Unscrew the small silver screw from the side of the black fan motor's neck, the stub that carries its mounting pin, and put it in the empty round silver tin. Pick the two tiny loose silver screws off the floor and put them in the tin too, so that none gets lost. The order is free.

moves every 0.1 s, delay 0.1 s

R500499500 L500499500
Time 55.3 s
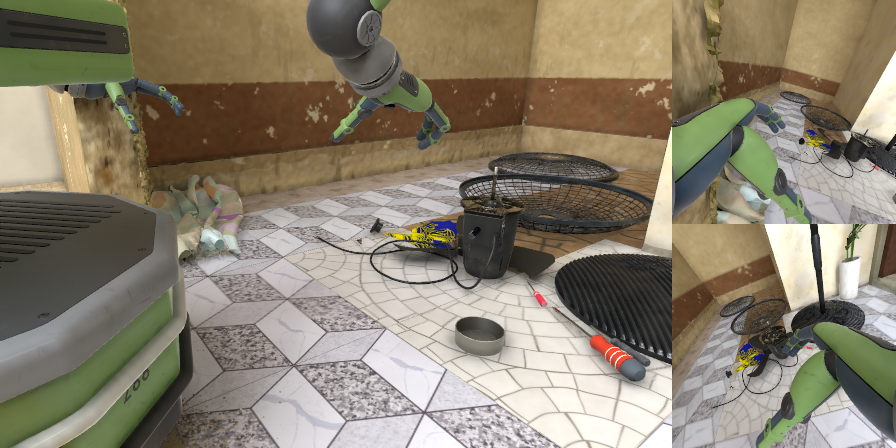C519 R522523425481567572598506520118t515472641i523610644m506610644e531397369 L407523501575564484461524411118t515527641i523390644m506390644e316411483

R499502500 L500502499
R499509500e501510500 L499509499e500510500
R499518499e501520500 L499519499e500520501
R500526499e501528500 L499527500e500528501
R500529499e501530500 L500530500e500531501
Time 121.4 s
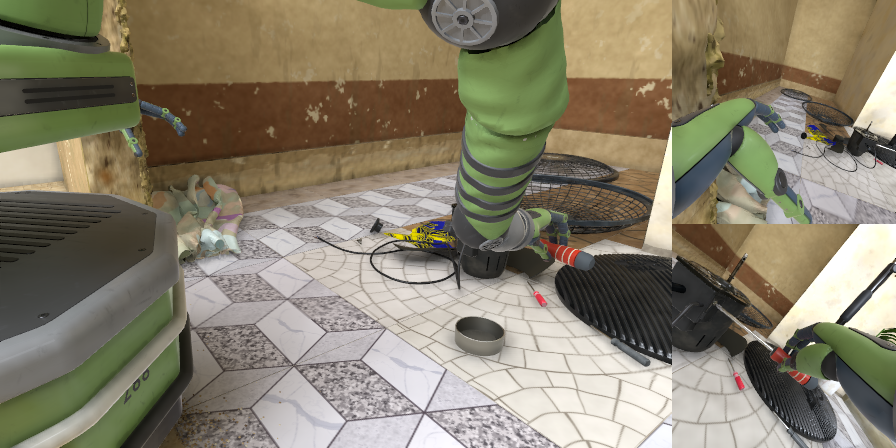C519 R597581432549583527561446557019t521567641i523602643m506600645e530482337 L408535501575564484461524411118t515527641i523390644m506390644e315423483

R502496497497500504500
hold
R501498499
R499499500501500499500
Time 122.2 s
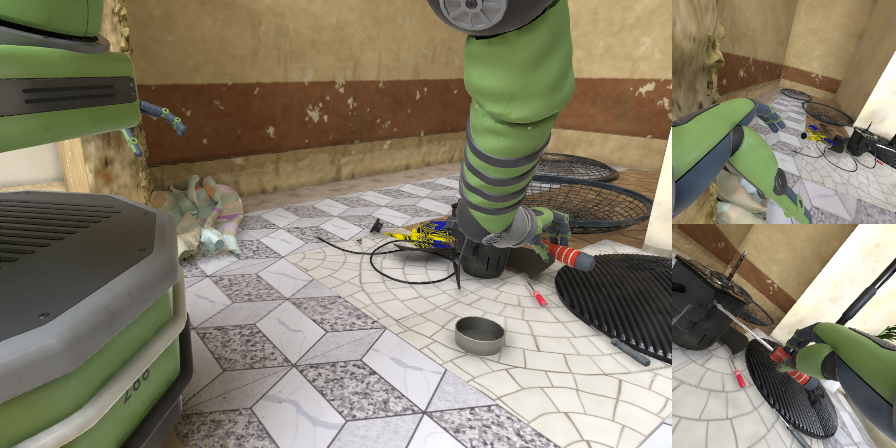C519 R597581432546585526563448558019t521567641i523602643m506600645e531480338 L408535501575564484461524411118t515527641i523390644m506390644e315423483

R499499501
hold
hold
hold
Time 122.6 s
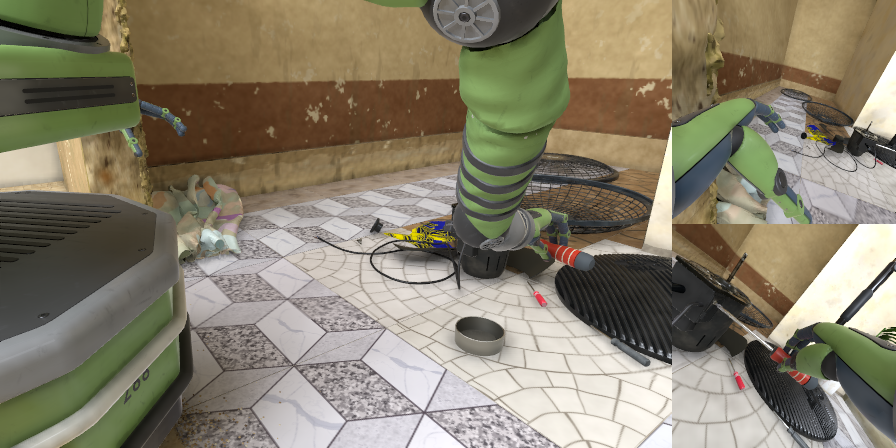C519 R597581432548583527562446557019t521567641i523602643m506600645e530482337 L408535501575564484461524411118t515527641i523390644m506390644e315423483

hold
R500498499499500501500
R501497497498500503500
R501496497497500504500
hold
R500497499499500501500
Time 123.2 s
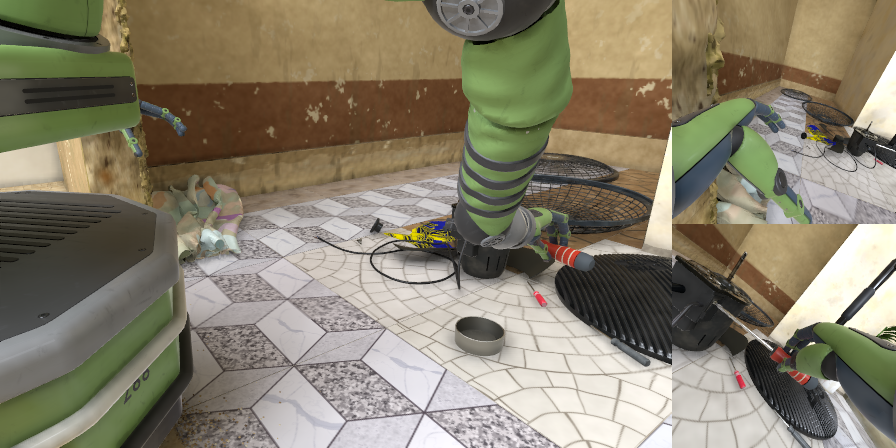C519 R597581432546585526563448558019t521567641i523602643m506600645e531480338 L408535501575564484461524411118t515527641i523390644m506390644e315423483

R500499500501500499500
R499499501501500498500
R499500501502500497500
R499500502502500497500
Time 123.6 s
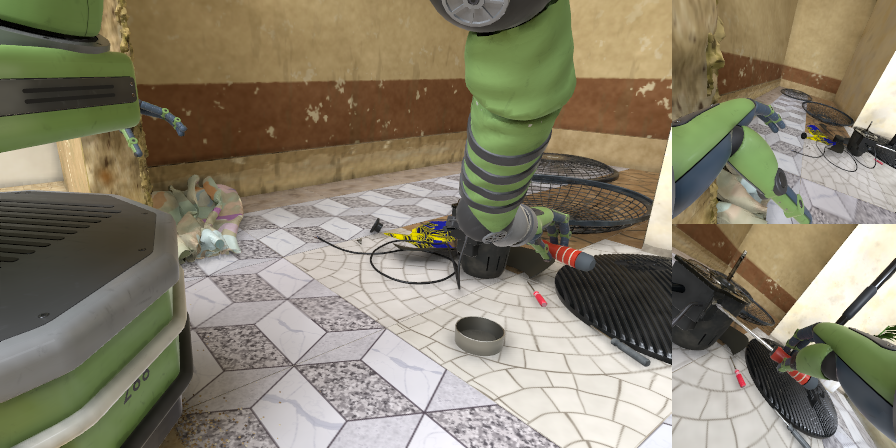C519 R597581431546585525563449558019t521567641i523602643m506600645e531480338 L408535501575564484461524411118t515527641i523390644m506390644e315423483

R499500502502500497500
hold
hold
hold
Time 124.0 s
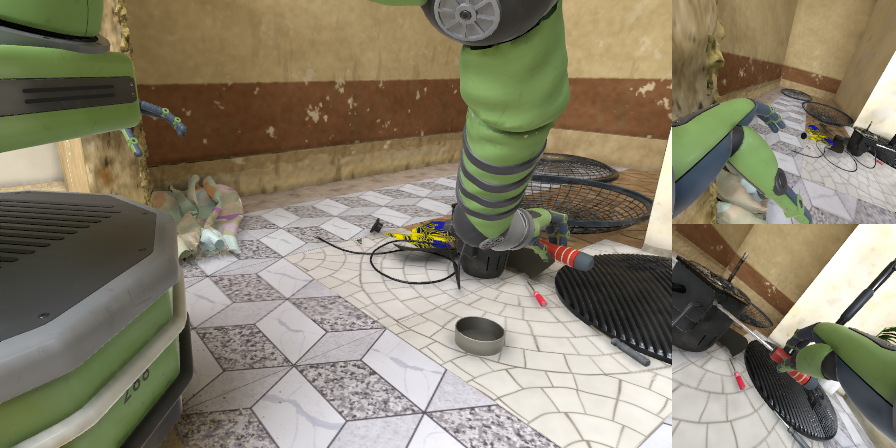C519 R596581432548584527562446557019t521567641i523602643m506600645e531482338 L408535501575564484461524411118t515527641i523390644m506390644e315423483

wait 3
R499498501
hold
R498498502
hold
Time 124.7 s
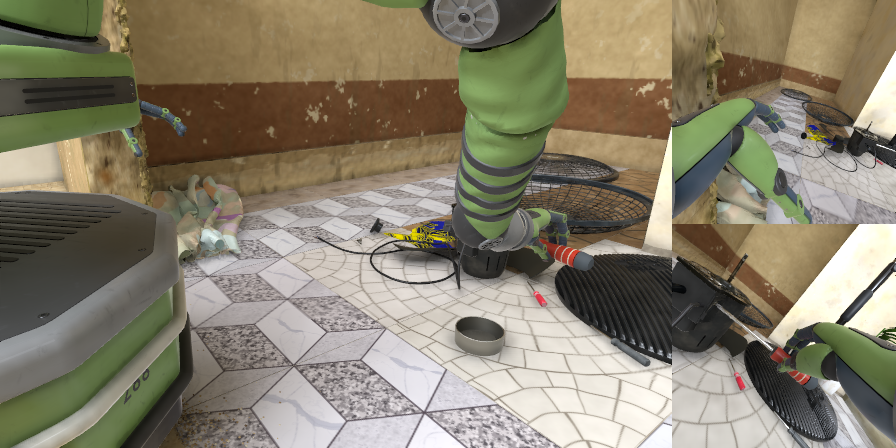C519 R596581432548583527562446557019t521567641i523602643m506600645e530482338 L408535501575564484461524411118t515527641i523390644m506390644e315423483

hold
hold
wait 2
R499501501503499496500
R499503501505499492500
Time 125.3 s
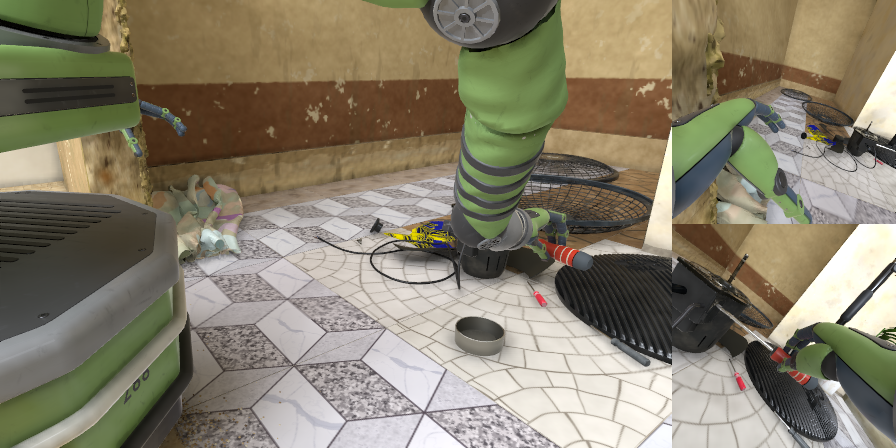C519 R596581433548583527562446557019t521567641i523602643m506600645e531482338 L408535501575564484461524411118t515527641i523390644m506390644e315423483

R500505501507500489500
R500504501507500488500e485531497
R500504501507500489500
R500503501506500490500
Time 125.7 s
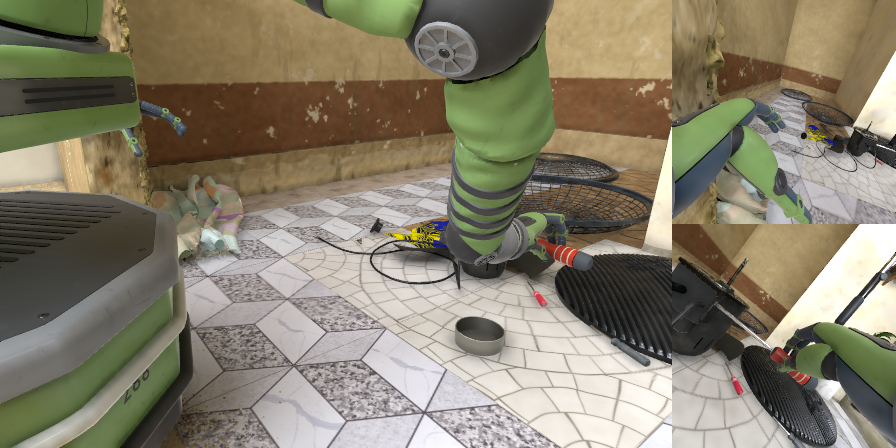C519 R597582433555577531557438554019t521567641i523602643m506600645e528489337 L408535501575564484461524411118t515527641i523390644m506390644e315423483

hold
hold
hold
hold
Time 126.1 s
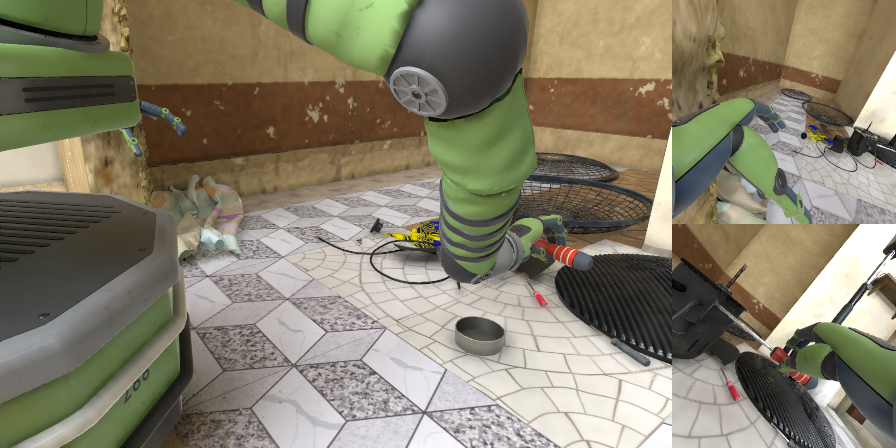C519 R597583433561571535552431551019t521567641i523602643m506600645e525495337 L408535501575564484461524411118t515527641i523390644m506390644e315423483

R499498501500499499500
hold
hold
hold
R500500501502500497500
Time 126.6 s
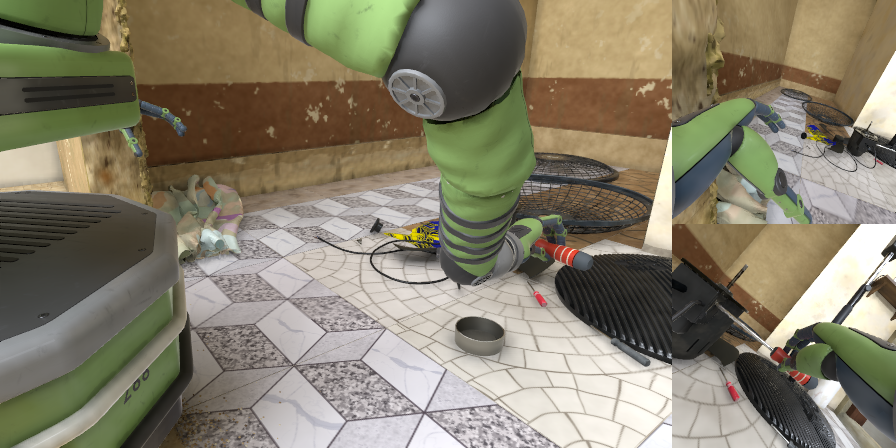C519 R597583433562570535551430551019t521567641i523602643m506600645e525495337 L408535501575564484461524411118t515527641i523390644m506390644e315423483

R500501501503500495500
R500502501504500493500
R499501501504499493500
hold
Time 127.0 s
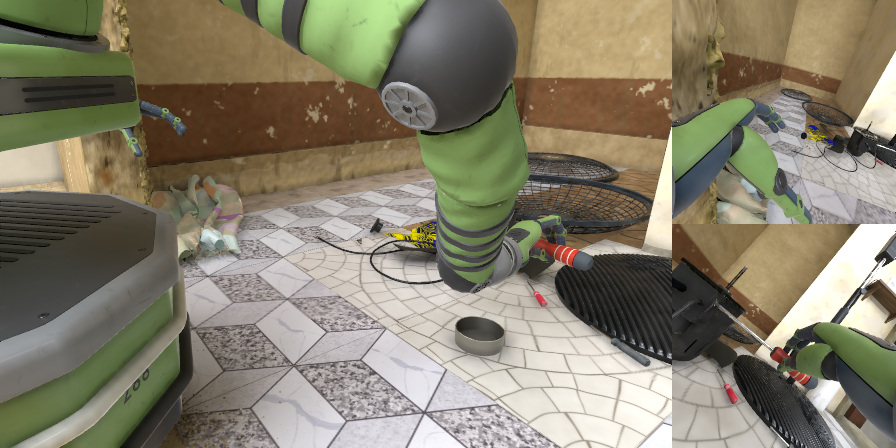C519 R598584434565567537548427548019t521567641i523602643m506600645e524497338 L408535501575564484461524411118t515527641i523390644m506390644e315423483

hold
R499499501
hold
hold
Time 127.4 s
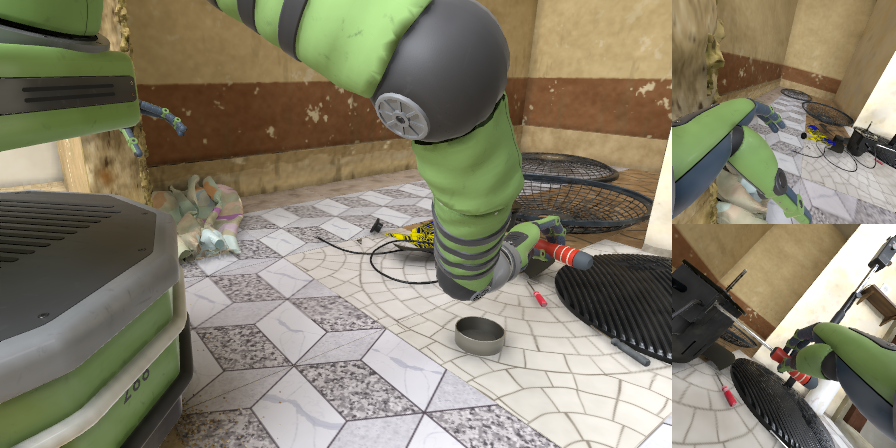C519 R598584434567564539545424547019t521567641i523602643m506600645e523499339 L408535501575564484461524411118t515527641i523390644m506390644e315423483

R501501501503500494500
R502504501506500489500
R503507502510500484500
R504508502512500480500
R504508503513500478500
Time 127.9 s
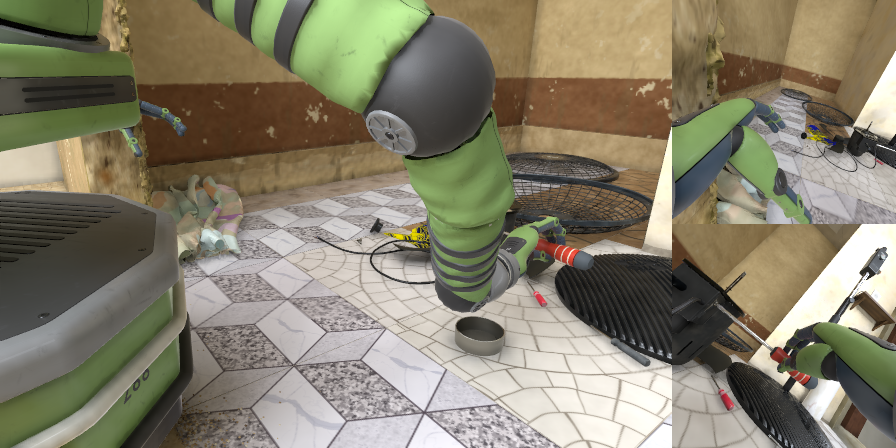C519 R599585434571556541539419543019t521567641i523602643m506600645e521504342 L408535501575564484461524411118t515527641i523390644m506390644e315423483

R503507503513500479500
R502504503510500484500
R500501501505500491500
R499497499498500502500
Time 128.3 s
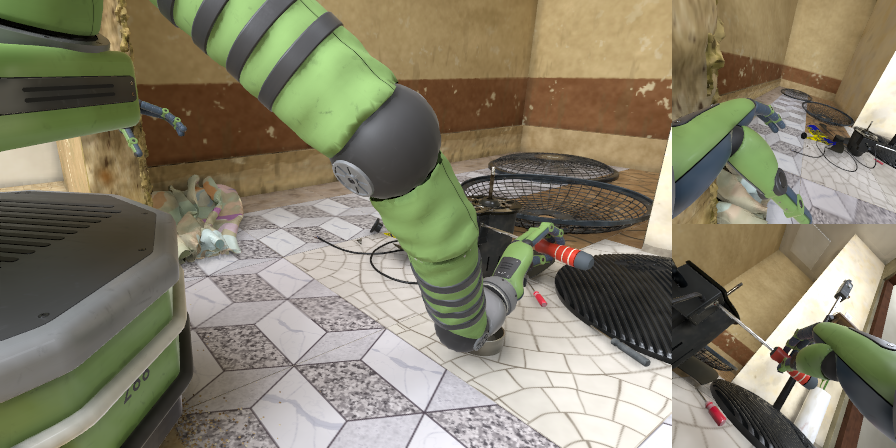C519 R601586435581534548521407532019t521567641i524602643m506600645e514516356 L408535501575564484461524411118t515527641i523390644m506390644e315423483

R497494498493500511500e513479465
R498493496492500513500
R499493494
R500496494
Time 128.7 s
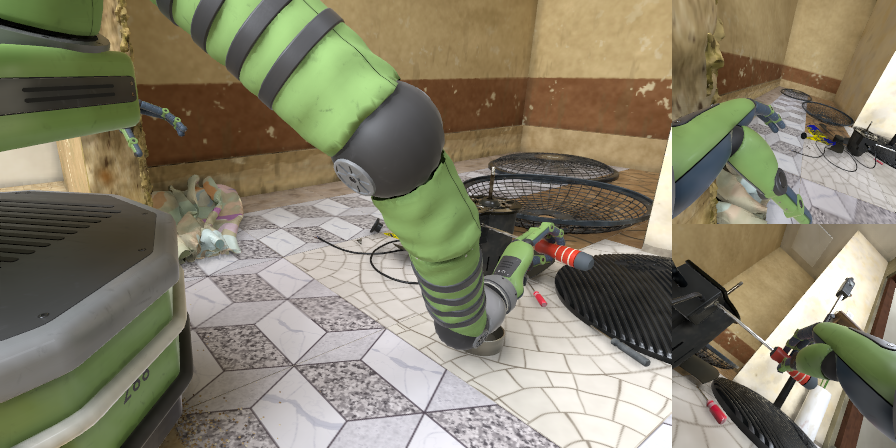C519 R600586435579540546526410535019t521567641i524602643m506600645e516513351 L408535501575564484461524411118t515527641i523390644m506390644e315423483

R501497495499500502500
R500494496494500508500
R499490495488500518500
R497485495483500526500e521451459
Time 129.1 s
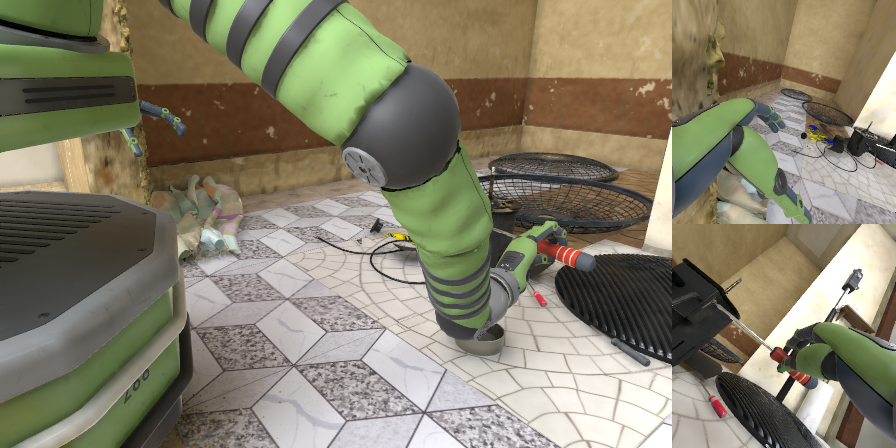C519 R600586433577546545530413538019t521567641i524602643m506600645e518510346 L408535501575564484461524411118t515527641i523390644m506390644e315423483

R495482497481499531500e522444462
R494481499480499532500
R494480500480498532500
R495481501480498532500
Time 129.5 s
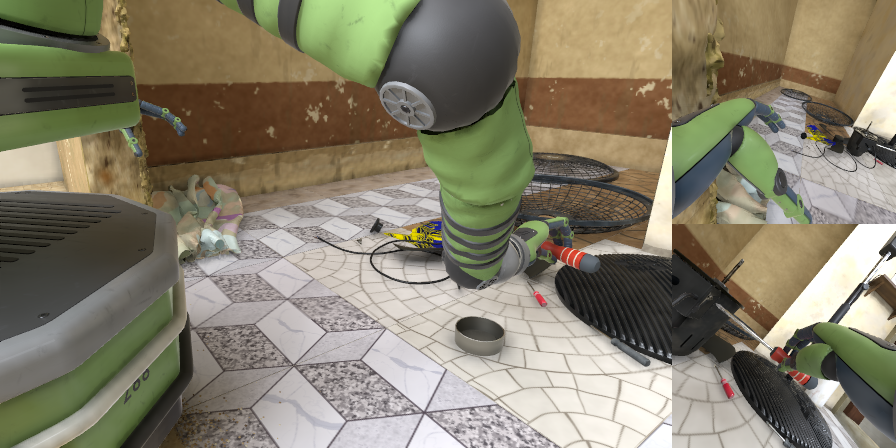C519 R599583431560573533554433552019t521567641i524602643m506600645e524494335 L408535501575564484461524411118t515527641i523390644m506390644e315423483

R496481502480499533500
R499482501480500533500
R501482501482501530500
R504483501484501525500
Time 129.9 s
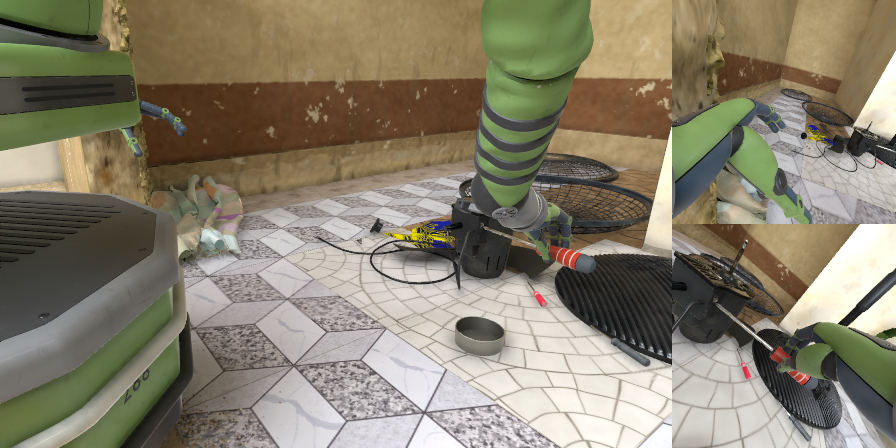C519 R596580431534592518568463563019t521567641i524602643m506600645e536468343 L408535501575564484461524411118t515527641i523390644m506390644e315423483

R505484501486501521500
R506486502488501519500
R506487502488501518500
R507487503489501517500
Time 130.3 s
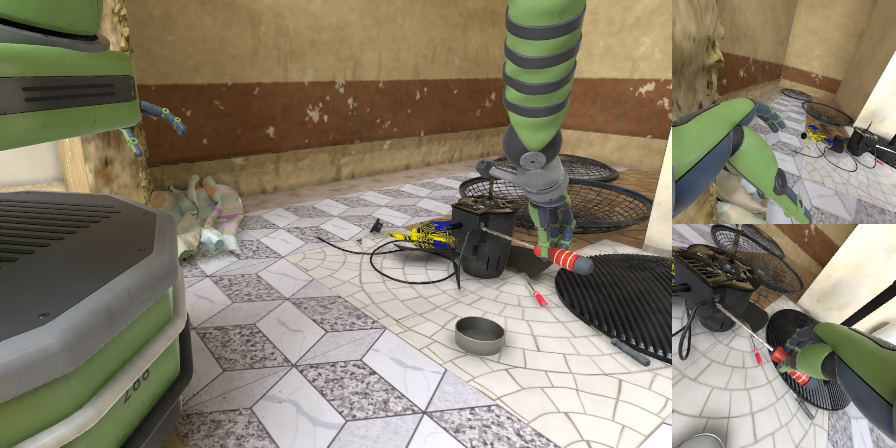C519 R595577430504600500574497567019t521567641i524602643m506600645e540447364 L408535501575564484461524411118t515527641i523390644m506390644e315423483

R509485504488501517500
R510485505488501518500e479495582
R510485506487500519500e481512567
R509487506486500519500e485527549
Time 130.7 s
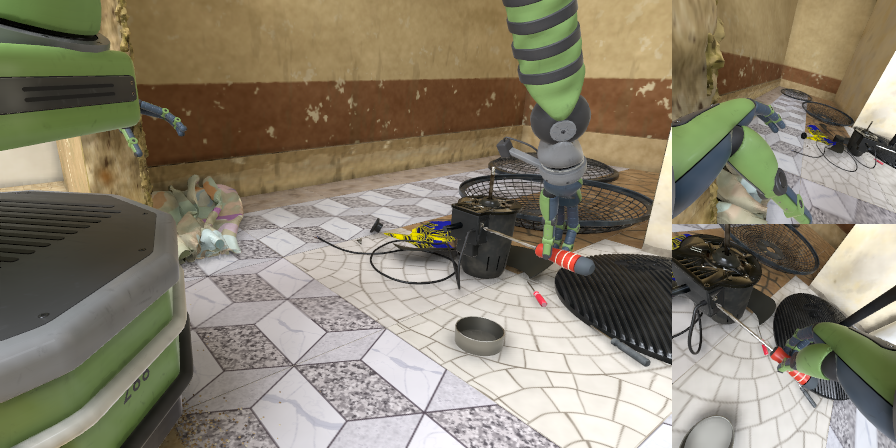C519 R596574430485598489573519565019t521567641i524602643m506600645e536440390 L408535501575564484461524411118t515527641i523390644m506390644e315423483

R508489504486500519500e488542535 Le500500500
R505492504487500516500
R502494503491500511500
hold
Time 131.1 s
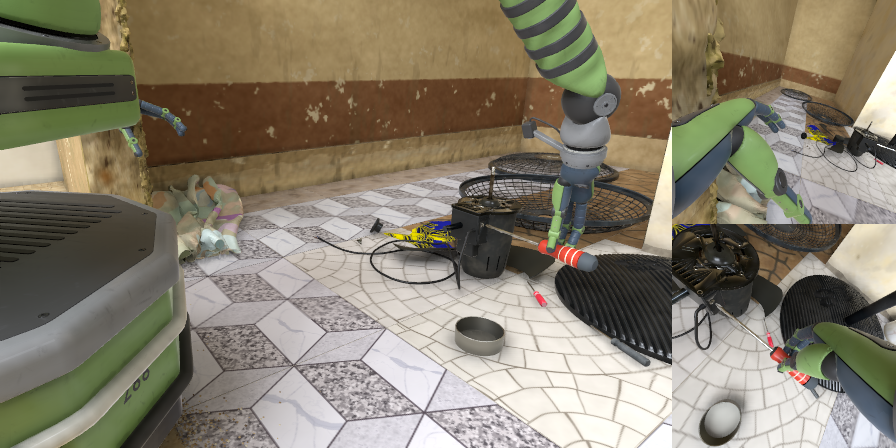C519 R598571431468592478568539562019t521567641i524602643m506600645e532449403 L408535501575564484461524411118t515527641i523390644m506390644e315423483

R499497501
hold
hold
hold
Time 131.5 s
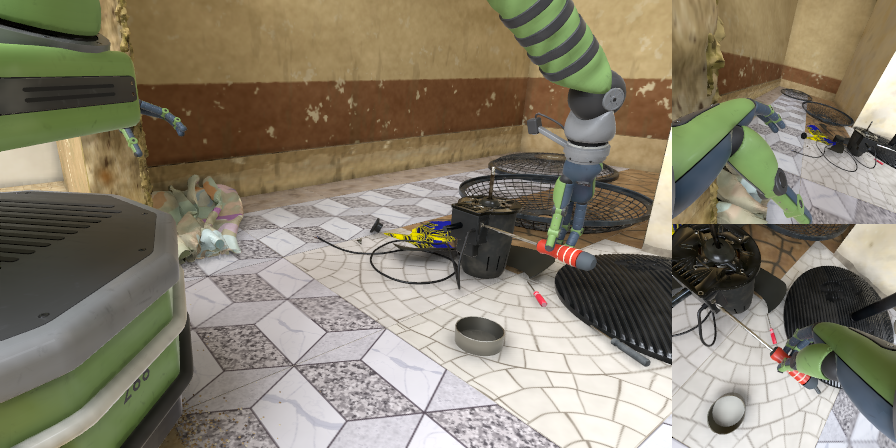C519 R597570431461588472565548560019t521567641i524602643m506600645e532454405 L408535501575564484461524411118t515527641i523390644m506390644e315423483

R499498500
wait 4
R500498501
hold
R500498502
R499498502
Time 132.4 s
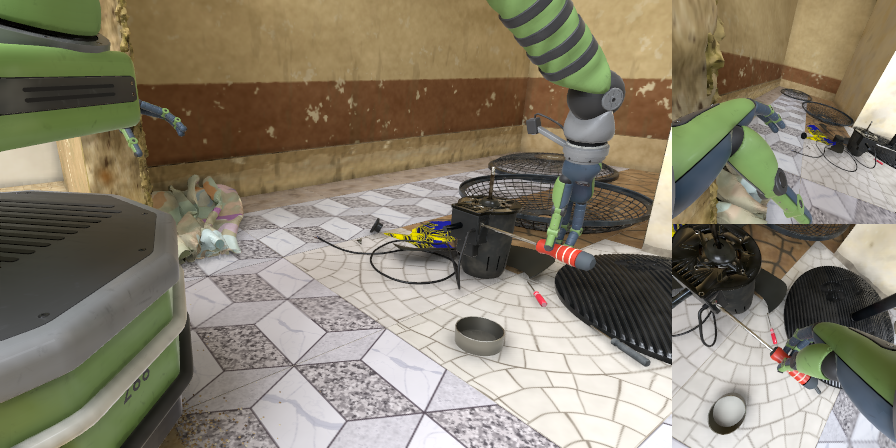C519 R597570432461588472565548560019t521567641i524602643m506600645e531453405 L408535501575564484461524411118t515527641i523390644m506390644e315423483

hold
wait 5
R500498499
R501498498
hold
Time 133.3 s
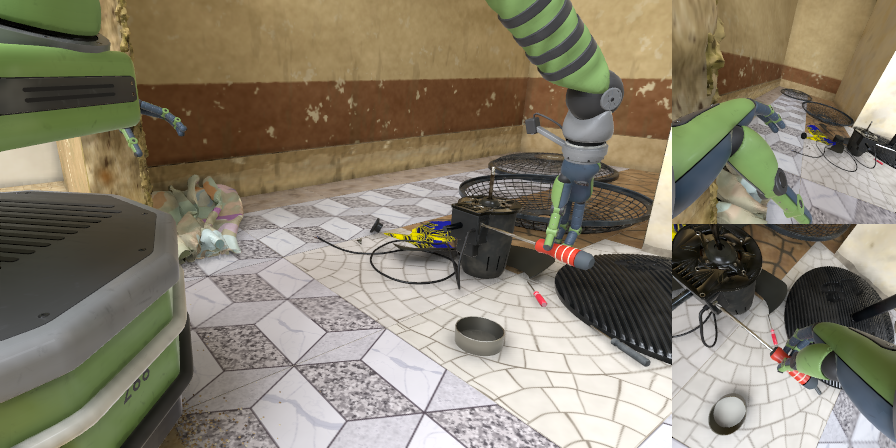C519 R597570432461588472565548560019t521567641i524602643m506600645e531453406 L408535501575564484461524411118t515527641i523390644m506390644e315423483

hold
R500499500
R499499501
R499499502
R498498502
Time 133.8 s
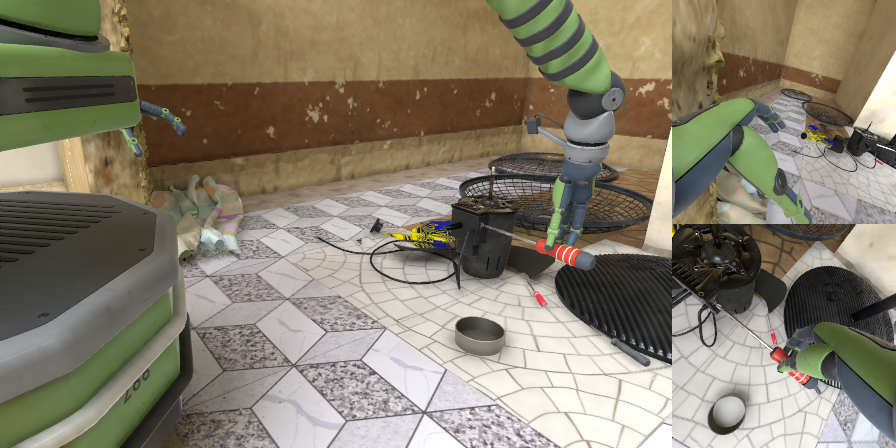C519 R597570432461588472565548560019t521567641i524602643m506600645e531454405 L408535501575564484461524411118t515527641i523390644m506390644e315423483

hold
hold
hold
hold
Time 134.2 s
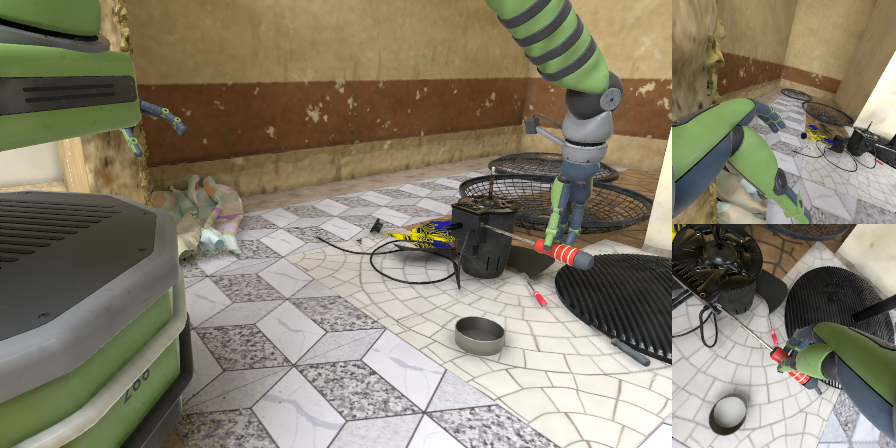C519 R597570432461588472565548560019t521567641i524602643m506600645e531454406 L408535501575564484461524411118t515527641i523390644m506390644e315423483

hold
R499498501501500499500
R498499501502500498500
R497500501504500495500
R497501499506500491500
R495503497510500484500
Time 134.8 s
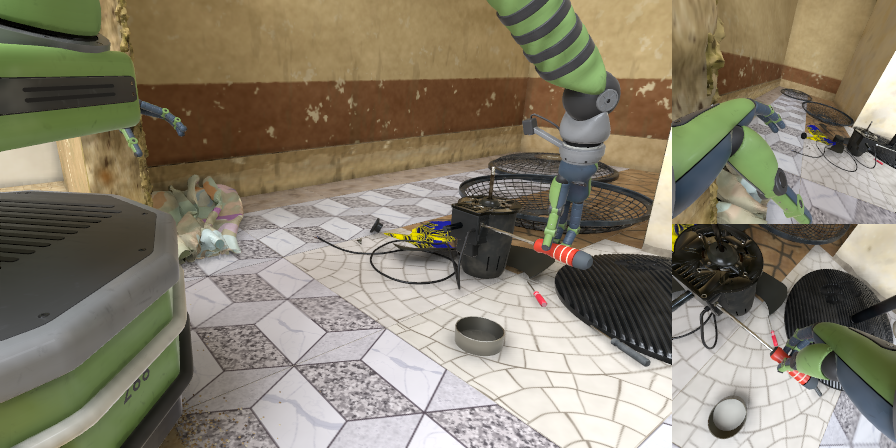C519 R596571433463589474566545561019t521567641i524602643m506600645e531452405 L408535501575564484461524411118t515527641i523390644m506390644e315423483

R492506495514500478500
R490507495515500476500
R490507495514500477500
R492505496513500478500
